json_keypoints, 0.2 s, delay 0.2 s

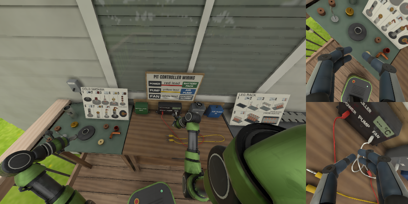R 513 -351 99, 64 -17 -75, 29 -85 45, 5, tips 0 -11 145, 12 10 146, -12 11 146. L 498 369 231, 57 8 -82, 30 -95 12, 23, tips 0 20 145, 12 -20 147, -12 -20 147. Base. Head -17 46. Camera 110 -24 824, 66 -21 -72, -30 -95 0
{"right": {"points": [436.4, -330.0, 188.5, 509.7, -340.1, 93.2, 516.9, -361.0, 104.2], "thumb": [0.0, -11.3, 144.9], "index": [11.5, 10.4, 146.2], "middle": [-11.5, 10.6, 146.4]}, "left": {"points": [428.9, 358.9, 328.9, 504.2, 348.4, 233.5, 491.1, 389.2, 228.4], "thumb": [0.0, 20.5, 145.1], "index": [11.5, -19.8, 146.6], "middle": [-11.5, -19.8, 146.6]}, "base": [0.0, 0.0, 0.000], "head": [-0.302, 0.801]}

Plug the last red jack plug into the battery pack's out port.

{"right": {"points": [431.3, -346.4, 193.5, 498.8, -360.0, 94.6, 499.3, -380.3, 100.0], "thumb": [0.0, -10.5, 144.4], "index": [11.5, 9.9, 146.1], "middle": [-11.5, 9.0, 146.2]}, "left": {"points": [428.9, 358.8, 328.9, 504.2, 348.2, 233.6, 491.0, 389.1, 228.5], "thumb": [0.0, 20.7, 145.2], "index": [11.5, -20.0, 146.1], "middle": [-11.5, -20.0, 146.1]}, "base": [0.1, 0.0, 0.000]}
